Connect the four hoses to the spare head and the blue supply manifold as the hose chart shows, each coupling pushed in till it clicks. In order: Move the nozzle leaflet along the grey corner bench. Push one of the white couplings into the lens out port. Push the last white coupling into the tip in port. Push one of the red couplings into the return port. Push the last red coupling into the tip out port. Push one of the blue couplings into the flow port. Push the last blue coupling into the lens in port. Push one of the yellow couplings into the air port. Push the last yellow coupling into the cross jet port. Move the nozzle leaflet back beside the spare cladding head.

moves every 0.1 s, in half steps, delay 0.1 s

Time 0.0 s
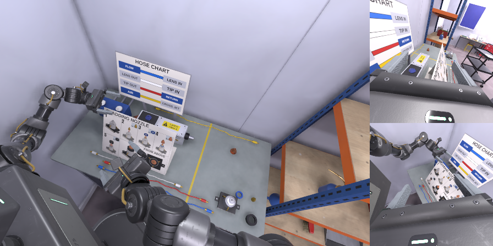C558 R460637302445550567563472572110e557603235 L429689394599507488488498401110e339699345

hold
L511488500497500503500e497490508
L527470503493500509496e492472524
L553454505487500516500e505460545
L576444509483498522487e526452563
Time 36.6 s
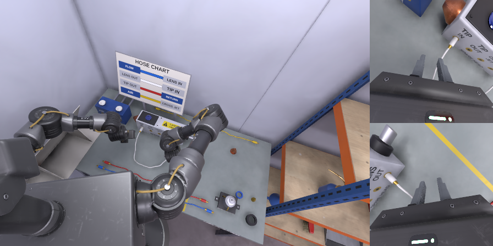C558 R521752347527593526558507418031e545654356 L438745377502591542599493509030e380659342

R528514438497540497500e482520503 L470508456496470501500e516496502
R529512437497540497500e481510505 L470508456498470501500e519490504
R529508437497540499500e485506506 L472508455499470503500e522484500
R529508435497542499500e499508498 L472510455497468503500e529486502
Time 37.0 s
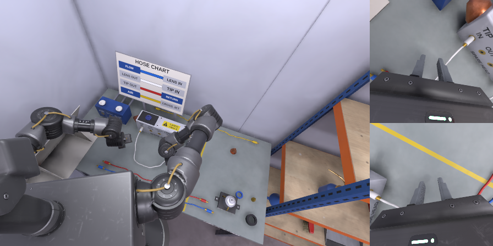C558 R527755335534593516533504406033e540657358 L432747368493591540595494529030e382658342

R527504436497542499500e515512490 L473508457496468501500e527486503
R529502437497540499500e524512484 L472508455496468501500e524488501
R531500437497540499500e533508481 L471508453496466501500e524488501
R531500435497540499500e539506479 L473508452497466503500e526490501
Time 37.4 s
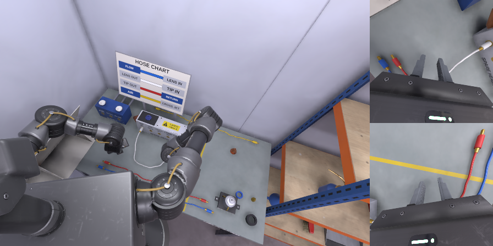C558 R532756322538593504505503400033e542659356 L427749359484592536587496549030e386656342

R529496435496540500500e544502475 L473506452496466501500e525486499
R529494435498540501500e551498470 L475508452498466501500e525486499
R531492435498542501500e559496464 L475508452498464501500e522486496
R529490435498540501500e572500449 L479510450496464501500e525492497
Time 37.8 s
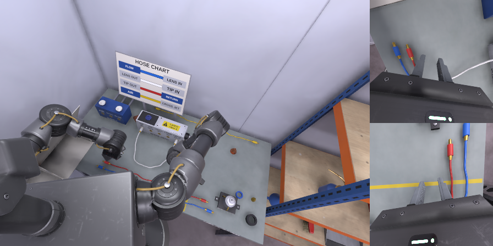C558 R538756310537592492477501403033e550660351 L421750350475592530573497568030e391653342

R528492440498538501500e578500440 L478512453496466501500e522492496
R528492444498536501500e574496435 L482516458496470501500e521494494
R521500455497530499500e559500443 L486518469498474501500e516500496
R514506469500522500500e548502452 L493518481498480501500
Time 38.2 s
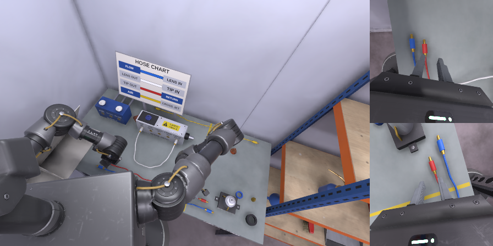C558 R544754298534592482452500412033e564660341 L417753341468592522555499583030e395651341

R507510484500512500500e526506468 L496514491498488501500
R502506495500506500500 L499508496498494501500
hold
R500498500
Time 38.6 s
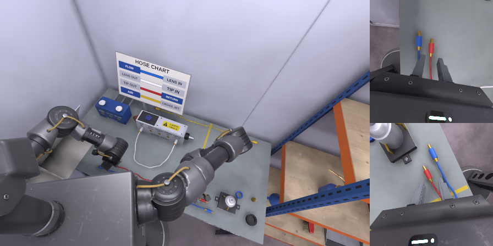C558 R546756293532592478443500418033e571661334 L416755338466592518547500588030e397653341

hold
hold
R500500500
L498500501
L496500501
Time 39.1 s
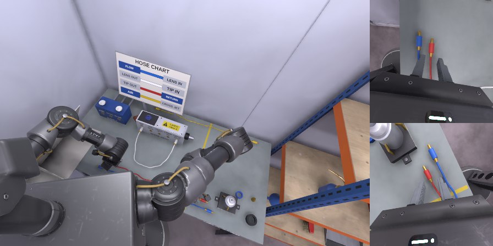C558 R546755293532592478443500418033e571660334 L416755338466592518546500589030e397653341

hold
hold
hold
R507506497500488500500 L491504504500502500500
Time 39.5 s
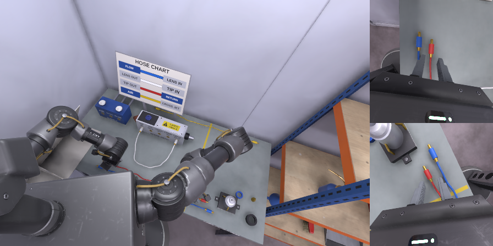C558 R546755293532592478443500418033e571660334 L416756338466592518546500589030e396653341

R518512495500476500495 L479512508
R526520494500468500500 L472520511500504500500
R526524496500466500500e510522475 L472526511500504500500
R522530496500472500500e513526467 L476530509500504500500
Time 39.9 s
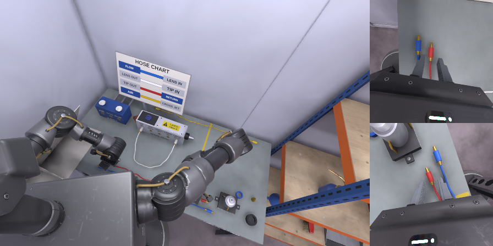C558 R549758293534592482454500411028e571662332 L413758340466592518548500588030e394654341

R516532496500482500500e515524466 L484532504
R508528499500492500500e510518477 L492526501
R503518501e501512487 L496518501
R499508503e500504496 L500510500
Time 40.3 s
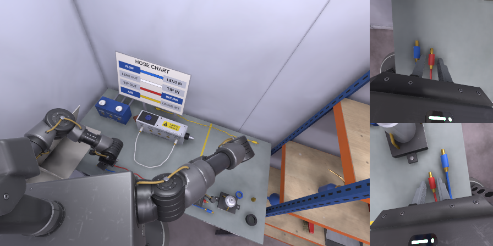C558 R553764292537592487467500406028e574667327 L409763341466592519549500587030e391658341

hold
hold
R499500498500500500472 L500500500500500500470
hold
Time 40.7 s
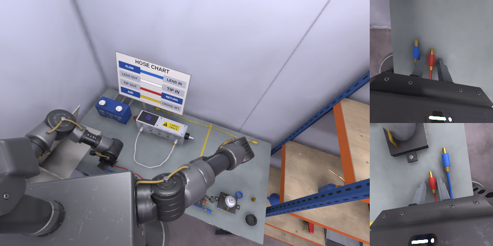C558 R553765293537592487467500405028e574667326 L409765341466592519549500587030e391659341

hold
hold
hold
hold
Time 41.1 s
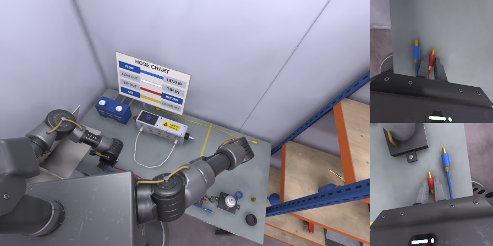C558 R553765292537592487467500405015e574668326 L409765341466592519549500587014e391659341

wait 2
R500482511503496503500 L501476508500506500500
R499462524505490507500 L504452522498514501500
R494452552506482510500 L508438544496526501500
R488456573507474512500 L511438562495536504500
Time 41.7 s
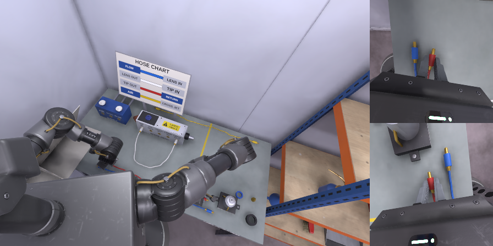C558 R553761295535593489470500405015e576664325 L410761343467592520553501585014e391655342

R475460595509466512500 L510442577493540505500
R459466604509462512500 L509450584493542505500
R441470602507462508500e464484557 L500462579496540506500e479470506
R427474599508460503500e433490592 L494472573496538506500
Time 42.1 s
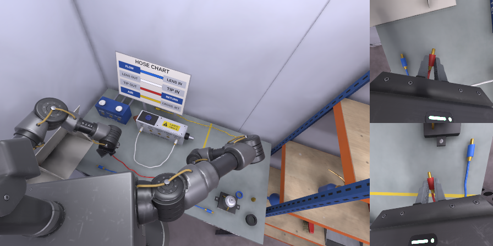C558 R548753311528596501491504400015e580656324 L412749357470592524573506568014e389644344

R414480595506458500500e402490617 L487484567496534506500
R410484588507458497500e380484621 L484492564497532508500e484496502
R408488585507458495500e361476618 L484498558497530508500e480510499
R409488580509460495500e358476600 L484502553497530508500e475518501
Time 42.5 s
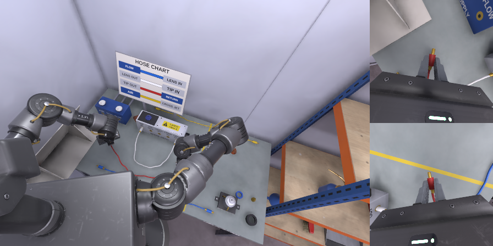C558 R532749330525596513519508402015e563653344 L410745371472592528587512549014e385641345

R407488576509460495500e362474581 L483502551498530507500e476520499
R408488572509460495500e372472562 L483502550498528507500e474518499
R406488573509458495500e389476545 L480498548498530507500e475514501
R405490571509458496500e415486529 L479500547498530507500e478508500
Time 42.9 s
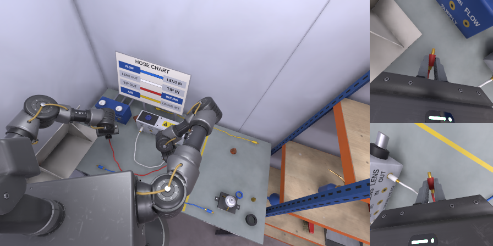C558 R514747346523594525546512412015e535648362 L407746381473591532594518530014e381644345

R405490571510460498500e438490517 L479498547499532509500e475504503
R403492572509458501500e453490512 L479496547499534509500e477504500
R404494569507458502500 L479496547501536508500e475500501
R401496570508458503500e488502502 L478496549501536508500e475494503
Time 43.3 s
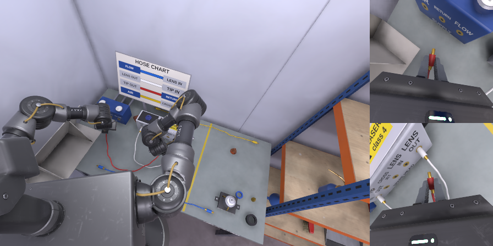C558 R495745360517592536569516429015e521645366 L402746390475590536597523509014e376646345

R403506570506458504500 L479506547501538508500e478504500
R406520568505458507500 L480516544501538508500e473518497
R420532561505462507500 L483530539503534507500e474534495
R434536551503468507500 L486536535502528506500e480540493
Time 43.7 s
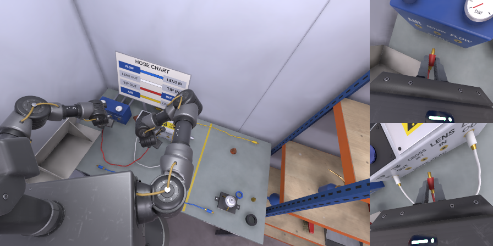C558 R475747374503590543586519453015e518647366 L398747400480589542594529484014e372647345

R454536537501478504500 L490536525501520504500e493536494
R473530525501486504500 L496530517501512502500e498528494
R489518511 L500516506503506501500e501514497
L501506502
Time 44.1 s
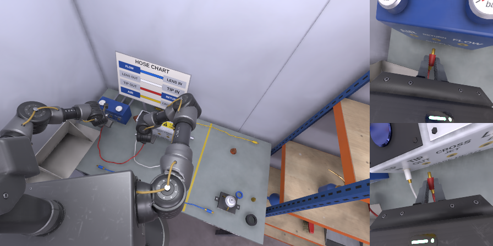C558 R465753382494590544592522468015e518652366 L396753406484588545590532470014e370654343

hold
hold
hold
R503500507 L503500507
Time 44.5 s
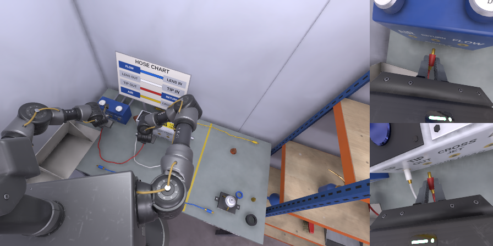C558 R465754383493590544592523469015e519652365 L396754406484587546590533470014e370654343

R506500515 L503500514e506512498
R507500519 L506500517e509516496
R506500517 L505500518e509514496
R505500513 L506500515e512510498
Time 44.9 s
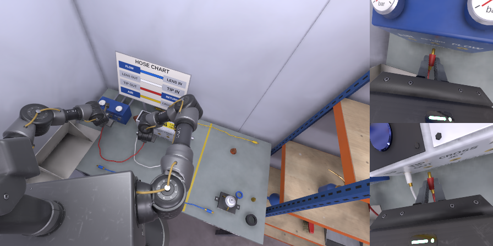C558 R465754385493590544592523469015e519652365 L397754408484587546590533470014e371656343

R505500513 L504500511
R505498513 L504500511
R503498514 L505500513
R506500515 L506500515
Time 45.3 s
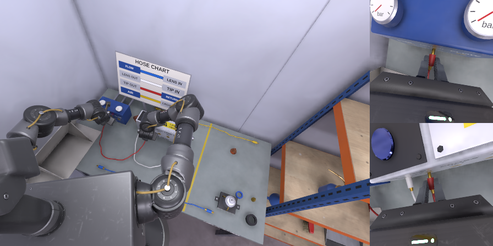C558 R466754388493590544592523469015e521652365 L398754411484587546590532470014e374658343

R508500521 L508500521
R508500527 L508500527
R510500531 L509500529
R510500532 L510500531502502499500
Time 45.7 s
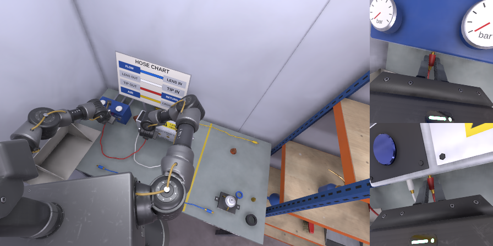C558 R467754389492590543592523469015e522651365 L398754413484588545590533470014e378659342

R511500534 L510500532e518516495
R513500534 L511500530
L510502526
R506500517 L506502517
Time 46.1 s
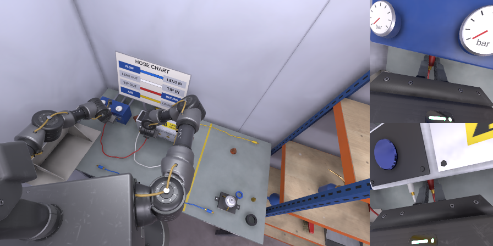C558 R468754391492590542592523469015e522651365 L399754414483588544589533469014e381662341

R503500507 L503502507
R499500498504502499500 L499500498
R499500492 L499500492
R497500493 L496500491
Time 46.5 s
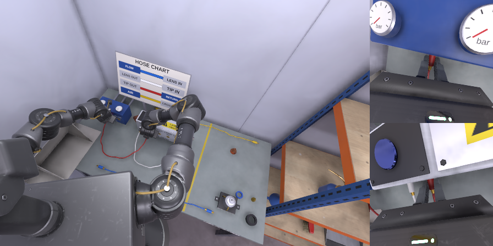C558 R467754391492590543592523469015e522651365 L399754414484587546589533469014e377660342

hold
R499498492
R497498493
hold
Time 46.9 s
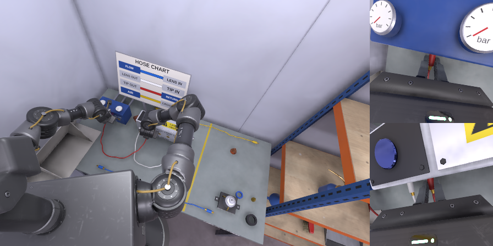C558 R467754391493590544592523468015e522652365 L399754414484587547589533469014e375660342

R499498496500500500500 L499498496500500500500 B500500500
hold
hold
hold
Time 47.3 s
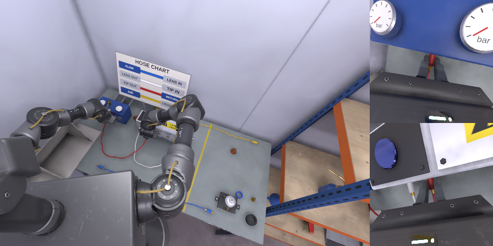C558 R467754391493590544592523468015e522652365 L399754414484587547589533469014e375660342

R499498498 L499498498
hold
hold
hold
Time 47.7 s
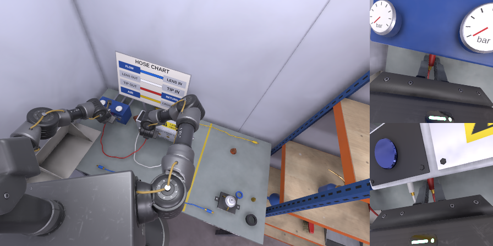C558 R467754391493590544592523468015e522652365 L399754414484587547589533469014e375660342

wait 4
R500500500500500500516 L500500500500500500516
hold
hold
hold
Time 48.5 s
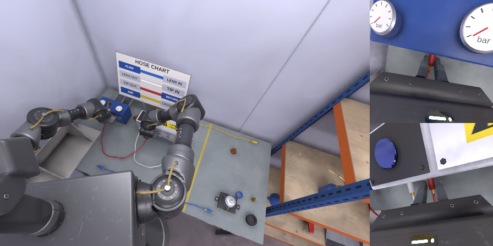C558 R467754391493590544592523468029e522652365 L399754414484587547589533469023e375660342

R499496498 L501498497
R502478489 L504478488
R506456476500502500500 L508458476498498501500
R521450464499514498500 L508450471499492498500
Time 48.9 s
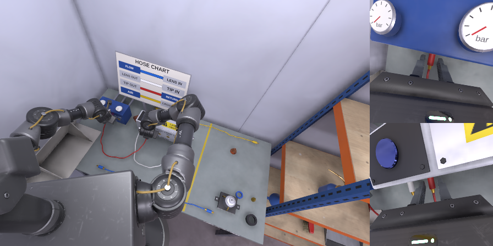C558 R467753390493590544592523468031e522651365 L399753413484587546589533469030e374659342

R538462453497528499500 L510458466499484496500
R553480448497538499500 L508468465498478494500
R558494445497542499500e488496502 L510476460498478494500
R561504442499542496500e481502505 L508484454498478494500
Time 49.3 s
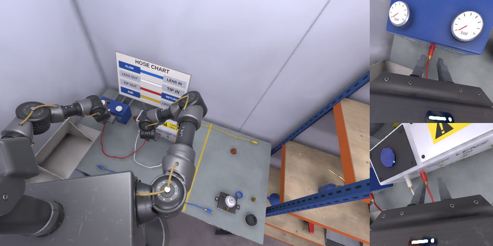C558 R473745383498590544588522457031e523647365 L400745408482588545592531475030e371653344

R561508442499542496500e480510503 L508488450498478494500
R562510438497542497500e482510503 L505492447498476494500
R563512435497542497500e473498508 L507494446498476494500
R565510434497542497500e466490507 L505496447498476494500e501498502
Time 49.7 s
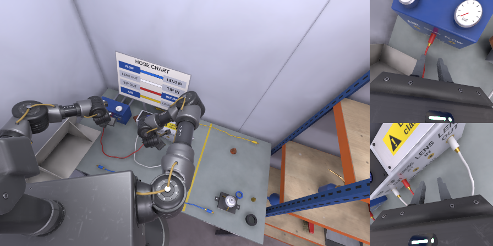C558 R486746370513591541570521431031e521648366 L402742397479589541596526492030e369652344

R565512434497542497503e464490507 L505500447500476494500e505490502
R563510435497542497500e475500503 L504500445500476496500e510484505
R564510433497542497500e489510500 L506500444500476494500e510486505
R564512426495542498500e503520497 L506502442500476494500e512484504
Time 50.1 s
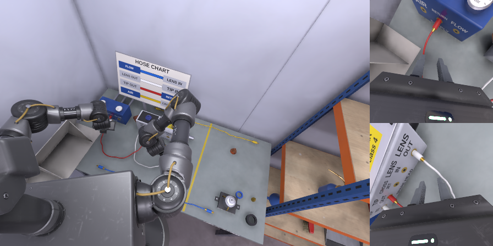C558 R498748358524591534548519414034e515646367 L403741386477590537597522508030e369651344

R564510426495542498500e513522495 L506504442500474494503e517482504
R563508424496542500500e521524494 L505506440500474494500e520484501
R565508424496540500500e529524491 L507506440500474494500e518488502
R563508424496540500503 L505504440502474493500e518486502
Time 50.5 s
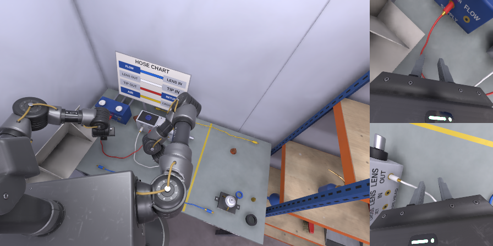C558 R511750343533592523522516404034e517651366 L405742375475591533595518524033e372648345

R562508421493540498500 L505506440502474495500e524486501
R561506419493540498500 L504510438502474495500e526490501
R562504416494542500500 L505510436502472495500e532490500
R561504414494542502500 L505512436502472493500e534486500
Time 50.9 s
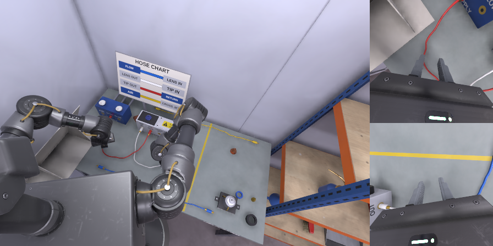C558 R524752328538592509494512401037e526655363 L406743363473591530590513541033e376645345

R562504412494540502500 L505512436502472493500e536486499
R561502408492540501500 L507514435502470493500e542490497
R562502405492540501500e618512433 L504516432502470495500e539502496
R559500402493540503500e641510405 L505518434504470494500e533516496
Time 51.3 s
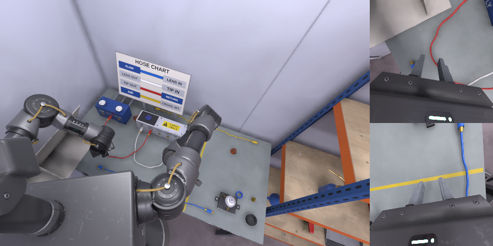C558 R536752310538593495467508406037e542658356 L407746350472592526581508558033e383643345

R558500400493540505500e654504376 L504522432504470494500
R552502407495536504500e646498362 L506524438505472496500
R548504413495534504500e625486358 L504528445505474496500
R536510433495526504500e590484377 L503528463503478497500
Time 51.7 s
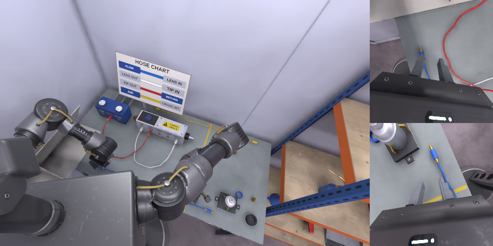C558 R547753291532593481442503418037e571660334 L408750337470593524567503574033e389648344

R523516453497520503500e559488409 L498526479503484497500
R510512477e529496446 L497518493502490499500
hold
L500502500
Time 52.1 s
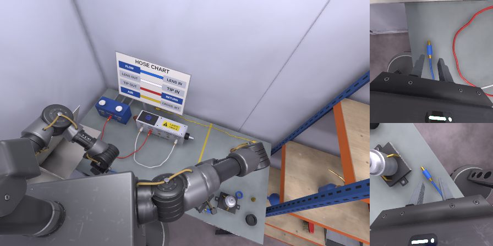C558 R553755280527593475431500427037e584658316 L408755332469592522558500581033e391653342

hold
hold
R499500498
R501502497 L498500501
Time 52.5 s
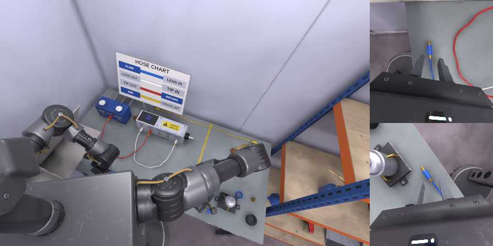C558 R553755281527593475431500427037e584657315 L408755332469592522558500582033e391654342

R511508496500494500500 L489506504
R521516494500486500497e511502474 L479516508
R527524492500482500500e512504470 L473526508
R526530490500482500500e511508468 L473530508
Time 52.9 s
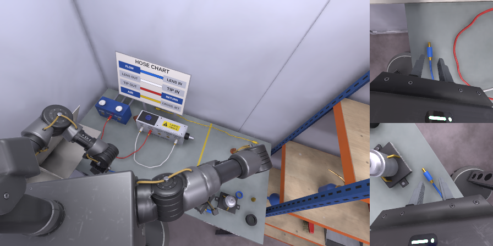C558 R555757280528593476434500424037e585657313 L406757333469592522558500582033e389654342

R521530492500488500500e508508476 L481530507
R511528496500494500500e504510483 L489528504
R504522500 L496522500
R500514500500498500500 L498516501
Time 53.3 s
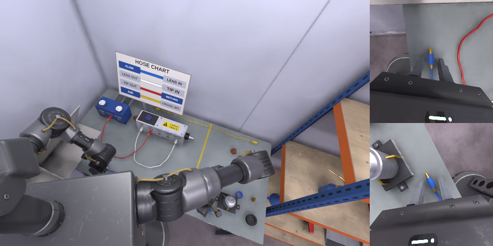C558 R559762278530593478441500419034e587659308 L403762334469592522558500582033e386658342

hold
R497502499
L500500500
R499500498500500500466 L500500500500500500466
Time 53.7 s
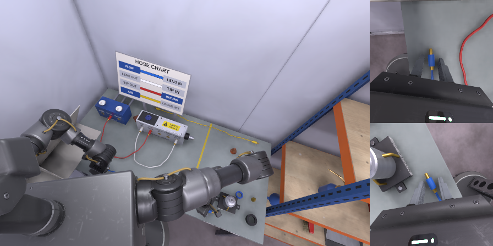C558 R559765279531593478442500418034e587661308 L402765334469592522558500582033e386660341

hold
hold
hold
hold
